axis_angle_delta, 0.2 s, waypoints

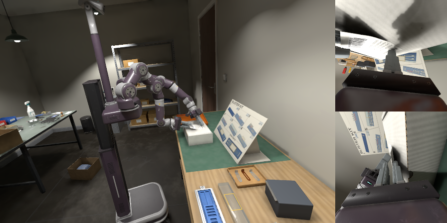R 483 -137 107, 94 -22 -26, -25 6 -97, 14. L 580 -153 99, 20 -61 -77, 95 31 1, 0. Base. Camera 49 -1187 618, 24 92 -32, 95 -29 -11

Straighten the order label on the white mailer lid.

right position: 0.0 0.0 0.0; rotation: -0.84 0.53 0.12 0.1
left position: 0.0 0.0 -0.5; rotation: 0.68 0.73 -0.03 0.3
base: 0.0 0.0 0.0
